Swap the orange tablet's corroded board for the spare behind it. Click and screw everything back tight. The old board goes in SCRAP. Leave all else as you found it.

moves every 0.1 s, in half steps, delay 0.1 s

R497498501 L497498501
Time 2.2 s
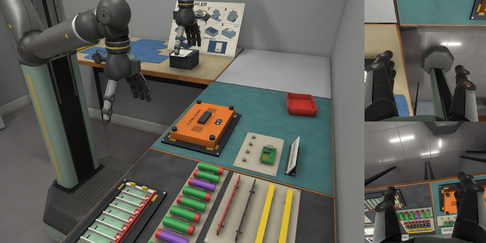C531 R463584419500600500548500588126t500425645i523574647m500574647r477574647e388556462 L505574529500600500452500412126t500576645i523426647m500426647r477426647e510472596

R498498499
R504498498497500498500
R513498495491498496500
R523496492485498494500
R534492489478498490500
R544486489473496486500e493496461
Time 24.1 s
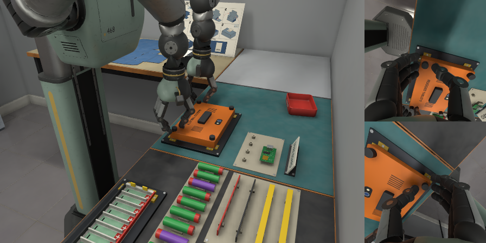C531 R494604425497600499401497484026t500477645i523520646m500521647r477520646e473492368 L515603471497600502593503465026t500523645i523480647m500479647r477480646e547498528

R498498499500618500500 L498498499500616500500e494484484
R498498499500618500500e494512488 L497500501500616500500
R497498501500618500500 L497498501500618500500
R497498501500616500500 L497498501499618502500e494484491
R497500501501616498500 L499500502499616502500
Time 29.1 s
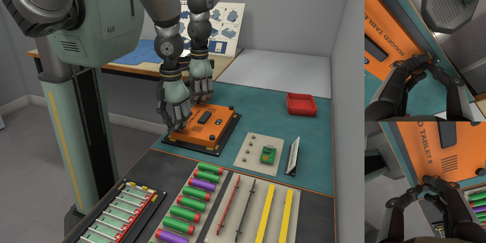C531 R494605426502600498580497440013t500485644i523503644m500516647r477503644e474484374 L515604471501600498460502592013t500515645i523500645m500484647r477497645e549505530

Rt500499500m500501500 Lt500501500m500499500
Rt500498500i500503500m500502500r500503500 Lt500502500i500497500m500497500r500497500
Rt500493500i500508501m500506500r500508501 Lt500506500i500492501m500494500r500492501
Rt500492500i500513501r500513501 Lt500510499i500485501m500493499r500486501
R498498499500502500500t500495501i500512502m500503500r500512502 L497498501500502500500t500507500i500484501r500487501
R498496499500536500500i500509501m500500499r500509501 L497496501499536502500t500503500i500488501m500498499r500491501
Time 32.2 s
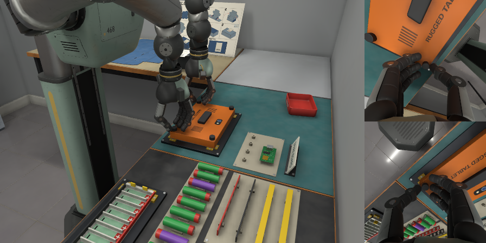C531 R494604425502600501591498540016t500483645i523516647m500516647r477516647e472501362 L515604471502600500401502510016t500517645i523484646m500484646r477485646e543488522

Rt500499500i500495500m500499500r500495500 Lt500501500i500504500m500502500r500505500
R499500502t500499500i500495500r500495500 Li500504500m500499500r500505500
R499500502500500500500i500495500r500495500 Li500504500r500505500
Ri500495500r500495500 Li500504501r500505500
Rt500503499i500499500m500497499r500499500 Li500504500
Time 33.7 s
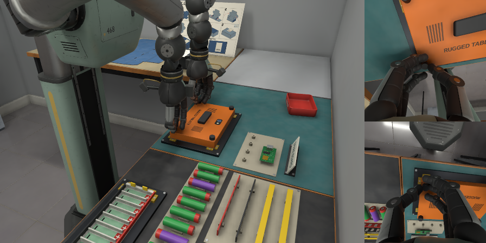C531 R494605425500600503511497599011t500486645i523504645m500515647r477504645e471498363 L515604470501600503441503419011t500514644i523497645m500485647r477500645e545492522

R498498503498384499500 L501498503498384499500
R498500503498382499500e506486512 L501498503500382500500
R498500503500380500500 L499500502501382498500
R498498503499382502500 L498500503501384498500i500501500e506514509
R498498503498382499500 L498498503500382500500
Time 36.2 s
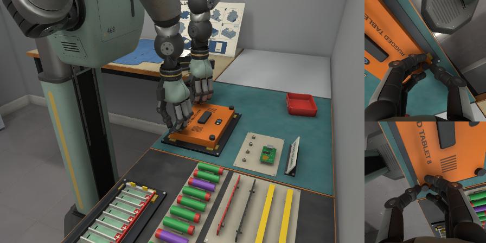C531 R494605425502600498580497440020t500481645i523509645m500519647r477510645e474484374 L515604471501600498461502592021t500519645i523492645m500481647r477495645e549505530

R497498501500524500500t500498500i500509501m500501500r500508501 L499496502500524500500t500503500i500491501m500498500r500488501
R497496501500568500500m500499500r500504501 L499494502500568500500t500499500i500495500m500501500
R499496502502598501500e502508497 L497494501500598500500m500502500r500497500
R499496502502608501500 L498496499500606500500r500498500
R497498501500610500500r500501500 L500498500500610500500e498490499
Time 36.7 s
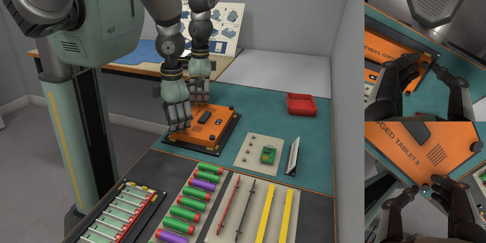C531 R494604426501600498537498407026t500478645i523520646m500521647r477520647e474485373 L515603471500600498514502599027t500523645i523480646m500479647r477480647e549504530

R497500501500608500500 L499500502499610502500
R499498502500608500500e502512494 L497500501499608502500e497488498
R499498502500610500500 L499500502500608500500
R500498500500608500500 L500498500500608500500
R498500499500608500500e496514488 L498498499499608502500e497488491
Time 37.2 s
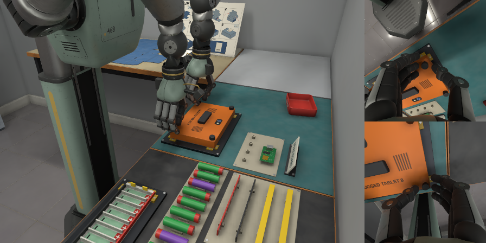C531 R494604426498600498438497421026t500478645i523520646m500521647r477520647e474488371 L515603471498600500592502538026t500523645i523480646m500479647r477479647e548501530

R497500501500608500500 L498498499499608502500
R497498501500608500500e496512488 L499498502500608500500
R499498502503608499500 L497498501500608500500
R499500502503608499500 L497498501500608500500
R498500499500608500500e495512489 L497500501499608502500e495486489
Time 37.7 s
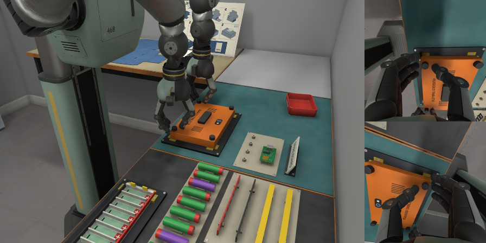C531 R494604426498600501401498513026t500478645i523520646m500521647r477520647e473492367 L515603471498600502580503440026t500523645i523480646m500479647r477479647e547498527

R498498499499608502500 L497500501499608502500
R499498502500608500500 L499498502500608500500
R499498502500610500500e495512489 L497498501500610500500e496486488
R497498501502610501500 L497498501499610502500
R497498501502608501500e494510491 L499498502499608502500e493486495
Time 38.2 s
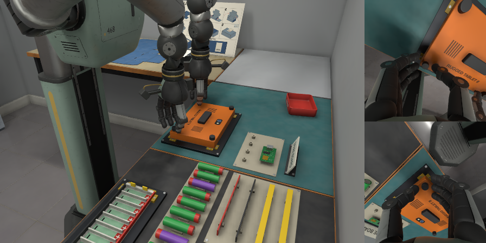C531 R494604425499600502460498592026t500478645i523520646m500521647r477520647e472496364 L515603471500600503490503401026t500523645i523480646m500479647r477479647e545494523

R497500501500608500500t500503500i500497500m500496500r500496500 L499500502500608500500t500497500i500503500m500504500r500503500
R499500502500608500500t500505500i500496500m500495500r500495500 L497498501500610500500t500495500i500504500m500505500r500505500
R499500502500608500500i500495500m500495500r500495500e501510496 L499500502499608502500i500504500m500505500r500505500e496488499
R499500502500610500500t500505500i500495500m500495500r500495500 L499502502499608502500t500496500i500504500m500505500r500505500
R497502501500586500500t500505500i500495500m500495500r500495500 L499502502499584502500t500496500i500504500m500505500r500505500
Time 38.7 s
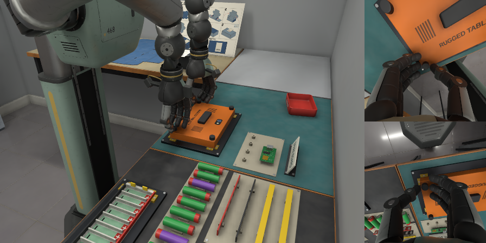C531 R494604425501600502558498581017t500482645i523516646m500516647r477516647e471499363 L515604471502600502409503458017t500519645i523484646m500484647r477484647e544490522

R497502501501540498500t500505500i500495500m500495500r500495500 L499500502500540500500t500496500i500504500m500505500r500505500
Rt500499500i500495500m500499500r500495500 Lt500501500i500504500m500501500r500505500
R499500502500500500500i500495500r500495500 Lt500501500i500504500r500505500
Ri500495500r500495500 Li500504500m500500499r500505500
Ri500495500r500495500 Li500504500r500505500
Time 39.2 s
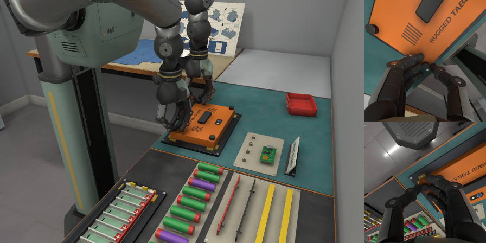C531 R494605425502600501579497561014t500483645i523509647m500515647r477508647e471501362 L515604471503600501401503485015t500518645i523489646m500486647r477491647e543490522

Rt500502499i500500499m500497499r500499499 Li500505500r500504500
R497498501500498500500t500506498i500499499m500496499r500499499 Li500505500
R497498501500496500500t500510497i500498499m500494498r500498498 L497500501500498500500t500497499i500500499m500502499r500501499
R499498502500474500500t500510497i500497499m500493498r500497499e501494503 L499500502500472500500t500493498i500500499m500504499r500502499
R499498502500434500500m500492497r500497499 L499498502498432499500t500490496i500501498m500505498r500504498
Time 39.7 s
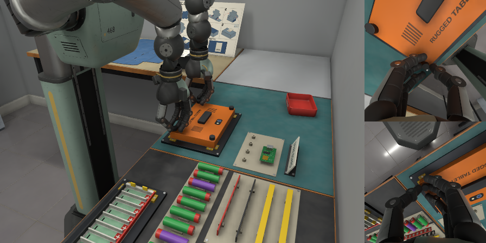C531 R494605425502600501576498565012t500485644i523505646m500514647r477505645e471501362 L515604471502600501402503481014t500517645i523494646m500486647r477496646e544490522

R499498502500404500500e499490502 L499498502499404497500i500502499m500506498e504508501
R501498503498394499500m500491497 L499500502501396498500t500492497i500502499
R501498503498392499500i500499500 L499498502500392500500
R499500502500392500500r500499500e501490506 L501498503500390500500m500507498e504512508
R498500503500390500500 L501500503501390498500
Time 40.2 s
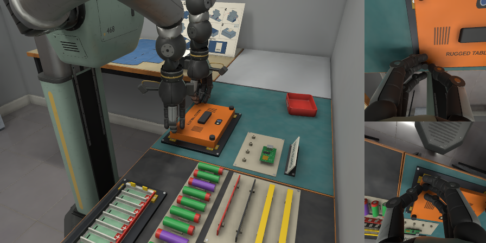C531 R494605425500600502495498600011t500485644i523503645m500514647r477502645e471498363 L515604471501600503455503410011t500515644i523496644m500486647r477499645e545493523

R498498503498390499500 L499498502501390498500
R498498503498392499500e506488512 L499498502500392500500
R498500503498390499500 L499500502500392500500i500501500
R498500503498390499500e507486515 L498498503501392498500e506510509
R498498503500390500500 L499498502501390498500m500508497r500501500
